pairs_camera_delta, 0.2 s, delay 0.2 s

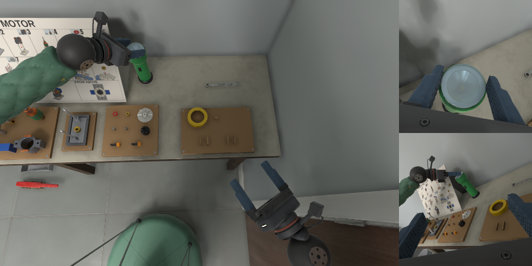R 131 105 551, -52 -79 32, 77 -28 57, 110. L -217 -284 727, 46 -38 80, 79 59 -17, 59. Camera 789, 2 -31 -95

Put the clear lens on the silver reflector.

R: position x=+0 y=+0 z=+0 rotation rx=+0.1 ry=+0.0 rz=+0.0 | L: position x=+1 y=+2 z=+2 grip=+7
